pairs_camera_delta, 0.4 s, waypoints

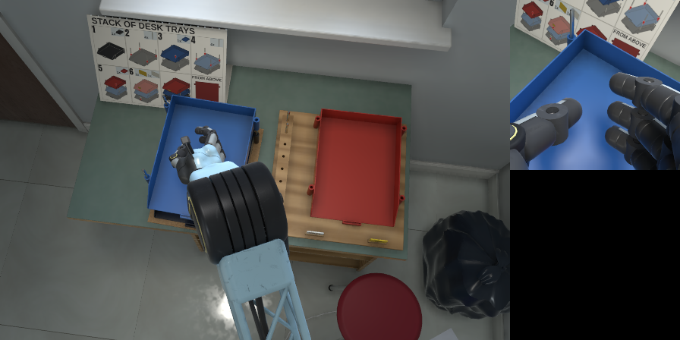R -161 -68 1368, -19 -49 85, 94 -35 1, 24, tips 0 -25 175, 30 22 178, 0 23 178, -30 23 178. Camera 1522, 0 -34 -94

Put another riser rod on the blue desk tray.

position x=+131 y=-53 z=+45 rotation rx=+0.4 ry=+3.1 rz=+9.1 grip=+1 thumb thumb_x=+0 thumb_y=+0 thumb_z=+0 index index_x=+0 index_y=+0 index_z=+0 middle middle_x=+0 middle_y=+0 middle_z=+0 ring ring_x=+0 ring_y=-1 ring_z=+0
